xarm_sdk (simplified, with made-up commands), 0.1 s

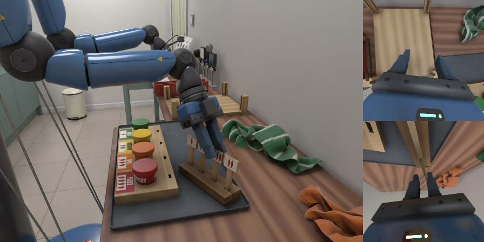R 522 -277 111, 24 -52 -82, 91 42 0, 22. L 568 254 160, 60 -16 -79, -26 -97 0, 67. Base. Camera 345 -754 400, 19 90 -39, 98 -21 -1
right.set_servo_cartesian([522.0, -277.3, 111.5, -179.8, 35.1, 115.2])
right.set_gripper_position(201)
left.set_servo_cartesian([568.2, 254.3, 160.5, 179.8, -38.1, -14.8])
left.set_gripper_position(610)
base.move(0.0, 0.0, 0.0)

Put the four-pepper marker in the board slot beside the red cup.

right.set_servo_cartesian([521.7, -277.3, 109.5, -179.9, 35.0, 115.1])
left.set_servo_cartesian([568.1, 254.3, 160.5, 179.8, -38.1, -14.8])
base.move(0.1, 0.0, 0.0)
